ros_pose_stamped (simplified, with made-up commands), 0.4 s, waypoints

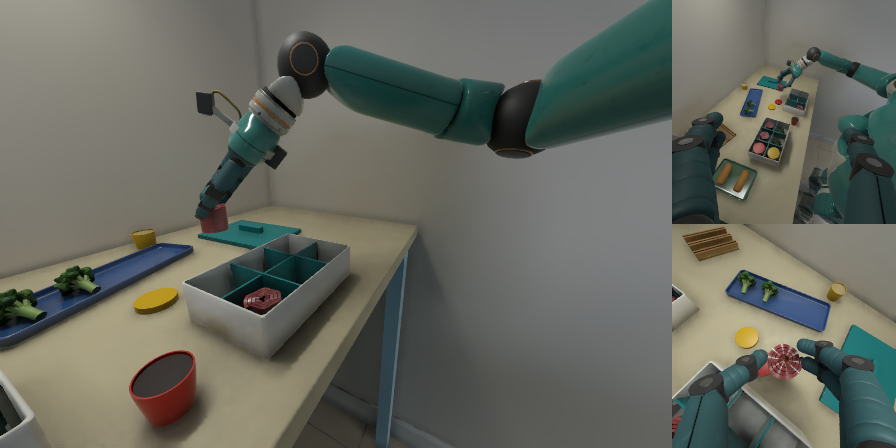R 552 -183 126, 47 45 -76, 81 -56 17, 34, tips 0 -27 146, 12 22 146, -12 26 147. L 274 269 389, 44 -78 -44, -84 -53 9, 126, tips 0 75 145, 12 -74 147, -12 -74 147. Base. Head -46 17. Camera 173 -67 199, 67 -69 -30, -72 -70 0
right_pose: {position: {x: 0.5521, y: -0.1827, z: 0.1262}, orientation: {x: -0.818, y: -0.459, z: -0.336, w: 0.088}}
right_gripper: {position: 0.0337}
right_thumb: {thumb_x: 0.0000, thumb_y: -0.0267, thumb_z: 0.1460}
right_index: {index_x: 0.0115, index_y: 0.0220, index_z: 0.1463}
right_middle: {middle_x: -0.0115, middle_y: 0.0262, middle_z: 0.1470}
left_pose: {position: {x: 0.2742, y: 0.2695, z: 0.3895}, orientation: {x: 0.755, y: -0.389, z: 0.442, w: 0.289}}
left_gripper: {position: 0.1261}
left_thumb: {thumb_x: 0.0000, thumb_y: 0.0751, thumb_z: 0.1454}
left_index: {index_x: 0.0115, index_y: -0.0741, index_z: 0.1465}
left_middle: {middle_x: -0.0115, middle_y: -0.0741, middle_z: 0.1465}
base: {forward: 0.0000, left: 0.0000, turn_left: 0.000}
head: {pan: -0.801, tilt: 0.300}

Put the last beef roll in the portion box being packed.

right_pose: {position: {x: 0.4192, y: -0.2295, z: 0.1166}, orientation: {x: -0.759, y: -0.552, z: -0.320, w: 0.129}}
right_gripper: {position: 0.0192}
right_thumb: {thumb_x: 0.0000, thumb_y: -0.0235, thumb_z: 0.1453}
right_index: {index_x: 0.0115, index_y: 0.0219, index_z: 0.1464}
right_middle: {middle_x: -0.0115, middle_y: 0.0213, middle_z: 0.1460}
left_pose: {position: {x: 0.2742, y: 0.2694, z: 0.3894}, orientation: {x: 0.755, y: -0.389, z: 0.442, w: 0.289}}
base: {forward: 0.0000, left: 0.0001, turn_left: 0.000}
